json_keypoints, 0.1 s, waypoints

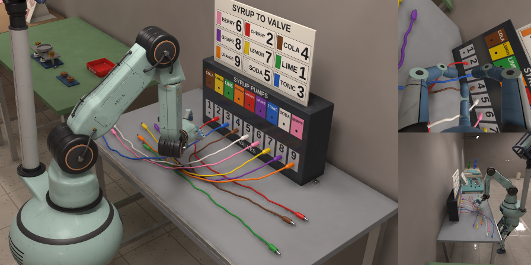R 491 115 135, 76 61 -23, 63 -60 50, 29, tips 0 -22 133, 20 11 133, -20 11 133. Base. Camera -477 -1204 1101, 52 68 -52, 79 -61 0
{"arm": {"points": [400.0, 42.3, 162.5, 476.0, 129.8, 122.6, 506.8, 100.4, 147.4], "thumb": [0.0, -22.5, 132.8], "index": [19.6, 11.0, 132.6], "middle": [-19.8, 11.5, 132.7]}, "base": [0.0, 0.0, 0.000]}

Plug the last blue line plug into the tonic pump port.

{"arm": {"points": [370.5, 116.7, 184.6, 423.7, 210.6, 126.7, 462.0, 190.4, 150.0], "thumb": [0.0, -22.9, 132.0], "index": [19.9, 11.6, 131.9], "middle": [-19.6, 11.5, 132.8]}, "base": [0.4, 0.2, 0.000]}
